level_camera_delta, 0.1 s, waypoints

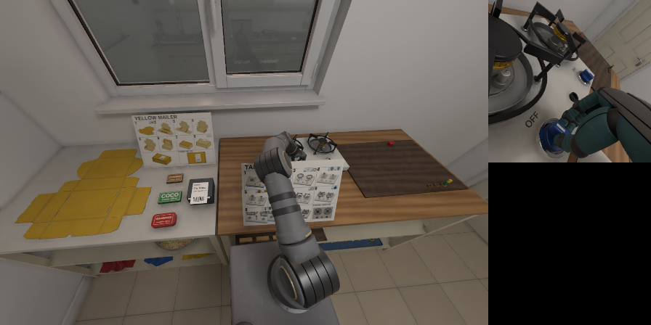R 286 665 580, 3 100 0, 99 -3 10, 7, tips 12 27 104, 20 46 105, 6 47 105. Base. Head -6 49. Camera 754, 0 75 66, 100 0 0

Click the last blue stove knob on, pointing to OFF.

R500498499500499500493t503516495i499493497m499494497 B500500500 E497497
